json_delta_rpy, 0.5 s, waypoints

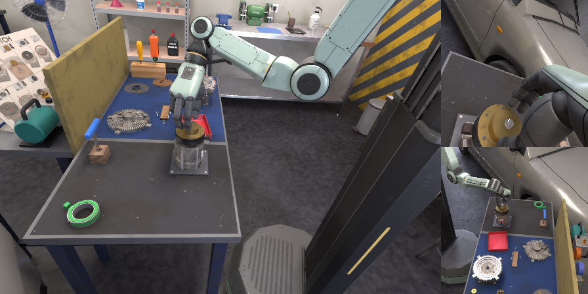R 510 28 183, 0 0 -100, 10 100 0, 53, tips 19 20 149, 31 92 150, 8 93 150, -13 48 79. Base. Camera 291 645 582, 14 -78 -61, -96 -25 9

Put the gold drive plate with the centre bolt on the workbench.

{"arm": {"position": {"x": -0.5, "y": -0.1, "z": 1.1}, "rotation": {"roll": -0.1, "pitch": -0.1, "yaw": -19.7}, "grip": 0.61, "thumb": {"thumb_x": 0.0, "thumb_y": -8.5, "thumb_z": 0.0}, "index": {"index_x": 0.0, "index_y": 9.0, "index_z": 0.0}, "middle": {"middle_x": 0.0, "middle_y": 7.6, "middle_z": 0.0}, "ring": {"ring_x": 0.0, "ring_y": 0.0, "ring_z": 0.1}}, "base": {"forward": 0.1, "left": 0.0, "turn_left": 0.0}}
